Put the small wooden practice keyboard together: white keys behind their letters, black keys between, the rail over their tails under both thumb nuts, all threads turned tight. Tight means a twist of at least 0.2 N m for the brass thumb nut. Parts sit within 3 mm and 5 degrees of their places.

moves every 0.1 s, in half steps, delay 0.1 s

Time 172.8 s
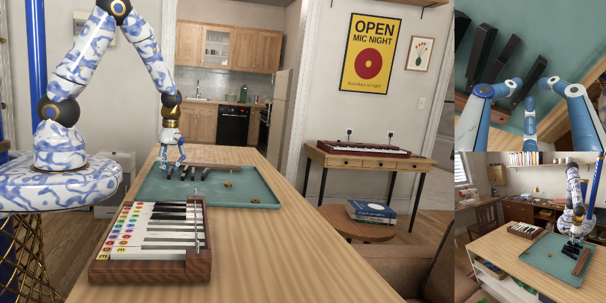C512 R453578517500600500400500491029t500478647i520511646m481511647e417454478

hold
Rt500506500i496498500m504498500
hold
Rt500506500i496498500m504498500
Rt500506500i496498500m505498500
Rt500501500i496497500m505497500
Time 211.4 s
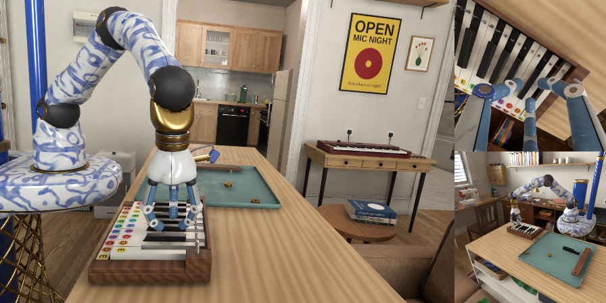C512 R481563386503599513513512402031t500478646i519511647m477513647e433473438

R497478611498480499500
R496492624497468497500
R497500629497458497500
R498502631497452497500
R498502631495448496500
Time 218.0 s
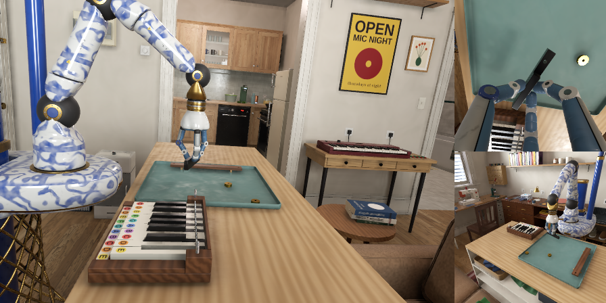C512 R478557479499600503596502474011t500483647i510508645m491507645e411451475

R503502374500550503500
R502502372502550504500
R503502374502550504500
R503502374502550504500
R503504371500550506500
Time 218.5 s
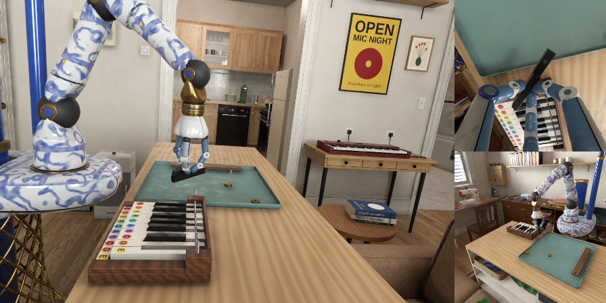C512 R479557445497600506575506434011t500483647i510508645m491507645e416454466

R503504371500550506500
R503502374499550504500
R503502374499550504500
R502502375500548506500
R503502374500542506500
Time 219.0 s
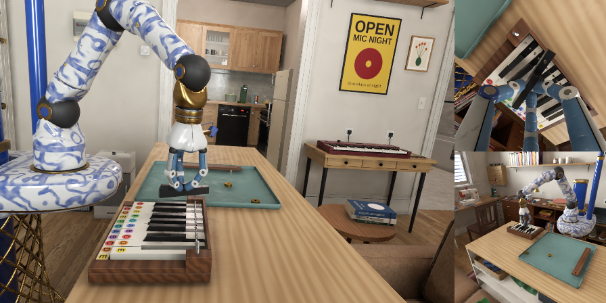C512 R480557411495599510537511408011t500483647i510508645m491507645e427462454

R503504374500532503500
R503512386499520502500
R503522405497512500500
R501532438
R501534469
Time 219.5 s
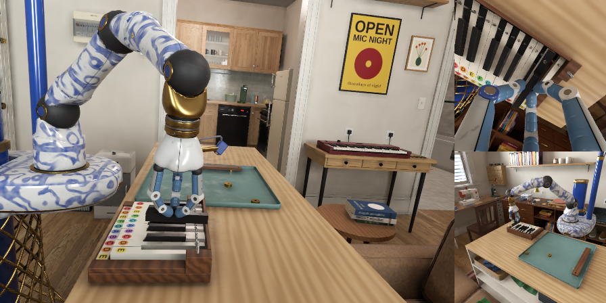C512 R481559381494599512511512401011t500483647i510508645m491507645e436478435

R501524490
hold
hold
hold
R502506501501498498500
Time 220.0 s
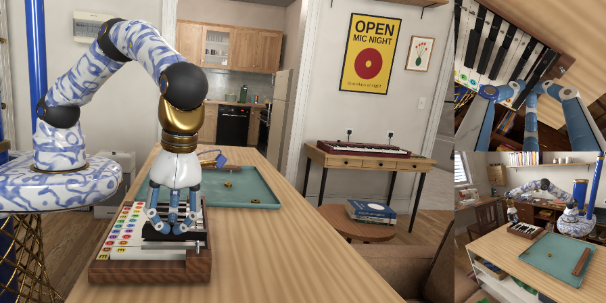C512 R482563377495599511511511401011t500483647i510508645m491507645e437481432

R502508501503496500500
R500510500
R500510500
R500510500
R499512502
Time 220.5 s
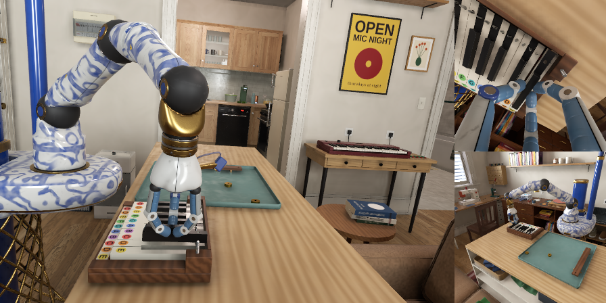C512 R482565377495599512512513402011t500483647i510508645m491507645e437482431

R499514502
R500514500
R500514500
R500514500
R499516502501500498500
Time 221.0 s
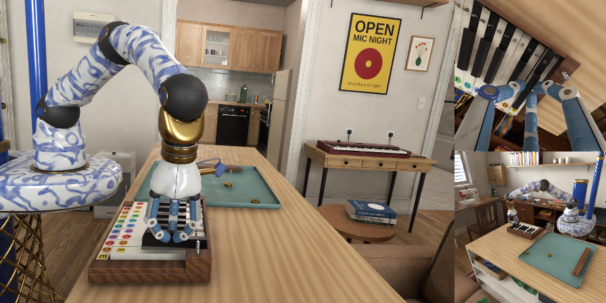C512 R482568377495599512512513402011t500483647i510508645m491507645e438483431

R497516500501500496500
R498516499500500494500
R498516499500500494500
hold
hold
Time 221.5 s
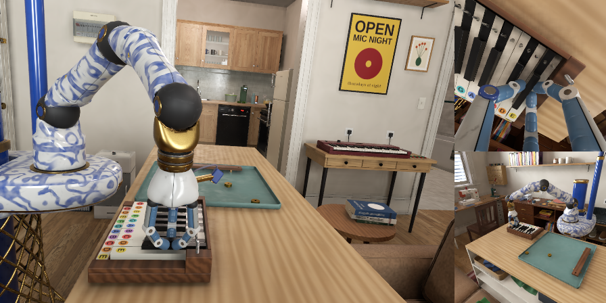C512 R481572377498599512513513402011t500483647i510508645m491507645e437483430

R499502502
hold
Rt500505498i498497499m502497499
Rt500502500i499499500m501499500
Rt500499500i501500500m499500500
Rt500499500i501501500m499501500
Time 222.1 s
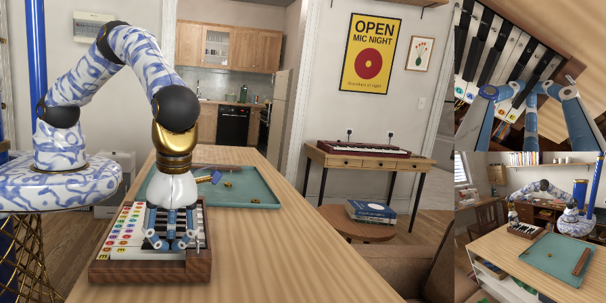C512 R481572377498599513513513402012t500483647i510508645m491508645e437483430

Rt500498500i502501500m498501500
Rt500498500i503501500m497501500
hold
Rt500499499m497501500
hold
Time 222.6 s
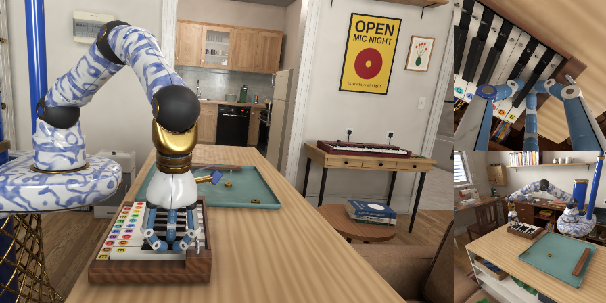C512 R481572377498599512513513402018t500480647i513509645m488509645e437483430

hold
Ri502500501m498500501
Ri503500501m497500501
Ri503501501
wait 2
R500486500t500494500i506503501m494503500
R502466501t500489500i513507500m489506500e496486510
R501450508t500484500i516509500m485508500e493478518
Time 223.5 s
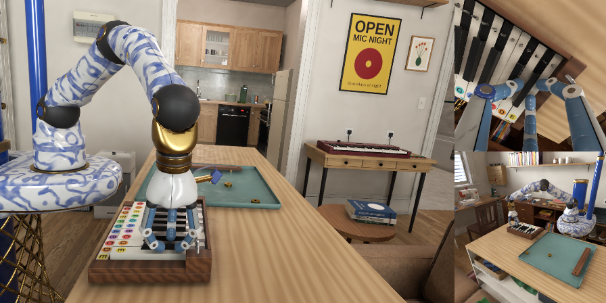C512 R481572377498599513513513402023t500480646i516510646m484510646e437482431

R500442521t500487500i513507500m487507500e488468524
R501448554500498500500m492505500e482452542
R502464586500496500500e480442562
R504482615500490500500
R505494626501486498500
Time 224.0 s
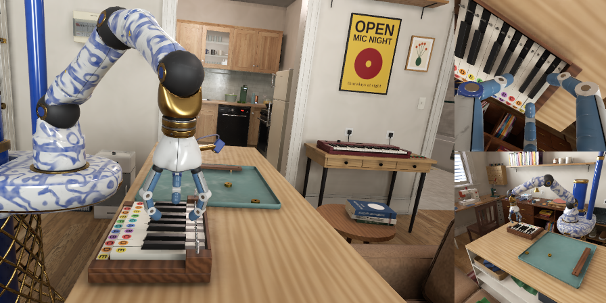C512 R482558387499599512514512402060t500462646i533519646m467519646e434472440

R504500633500480497500
R504502633498476499500
R506502634497472497500
R506502634497472497500
R504502633498472499500
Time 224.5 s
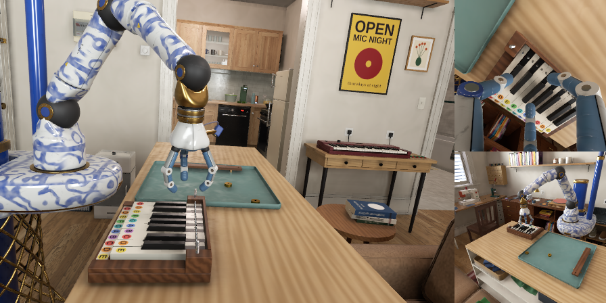C512 R483557422499600510533509406061t500462646i533519646m467519646e425459459

R505502631498472499500
R505502631498472499500
R506502634498472499500
R505502631497472497500
R505502631498472499500
